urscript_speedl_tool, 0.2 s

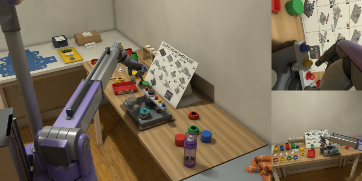R -23 843 1579, 28 82 -51, 70 19 69, 27, tips 15 16 122, 15 79 123, 7 37 86, -8 31 78, -18 32 70. Base. Camera 1856, -2 50 87, 100 5 0

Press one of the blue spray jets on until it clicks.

speedl(in_tool([0.034, -0.006, -0.016, -0.11, -0.61, -0.87]), a=5)
rq_move(182)
set_thumb([0.000, 0.000, 0.000])
set_index([0.000, 0.000, 0.000])
set_middle([0.000, 0.000, 0.000])
set_ring([0.000, 0.000, 0.000])
set_little([0.000, 0.000, 0.000])
set_base([0.000, 0.000, 0.00])
